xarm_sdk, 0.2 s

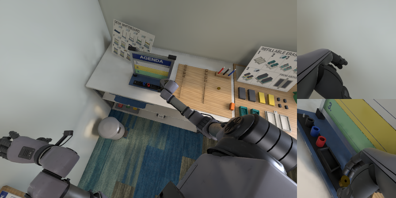R 449 -454 40, -2 -1 -100, 84 -55 -1, 33, tips 15 23 124, 23 71 125, 5 71 125, -11 40 66, -27 38 59. L 559 273 397, 64 28 -71, -57 -45 -69, 96, tips 15 12 123, 26 -105 124, 5 -106 125, -16 -106 122, -40 -102 103. Base. Camera 202 -41 869, 29 -28 -92, -70 -71 0
right.set_servo_cartesian([449.4, -454.1, 39.6, -179.3, 0.9, 56.9])
right.set_gripper_position(293)
right.move_thumb(15.2, 22.7, 124.4)
right.move_index(22.6, 71.1, 125.3)
right.move_middle(5.0, 70.5, 124.8)
right.move_ring(-11.3, 40.0, 65.8)
right.move_little(-27.1, 37.7, 59.5)
left.set_servo_cartesian([559.3, 273.3, 396.7, -135.7, -7.4, -58.8])
left.set_gripper_position(850)
left.move_thumb(15.0, 12.0, 123.1)
left.move_index(25.9, -105.4, 124.4)
left.move_middle(5.0, -106.2, 125.3)
left.move_ring(-16.1, -106.3, 121.7)
left.move_little(-39.7, -102.0, 103.2)
base.move(0.0, 0.0, 0.0)

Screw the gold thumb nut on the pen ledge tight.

right.set_servo_cartesian([451.0, -454.0, 40.6, -179.8, 0.0, 85.4])
right.set_gripper_position(274)
right.move_thumb(15.2, 24.7, 124.4)
right.move_index(22.6, 69.1, 125.3)
right.move_middle(5.0, 69.5, 125.8)
right.move_ring(-11.5, 40.0, 65.3)
right.move_little(-27.2, 37.1, 58.8)
left.set_servo_cartesian([559.7, 273.2, 397.0, -135.7, -7.4, -58.7])
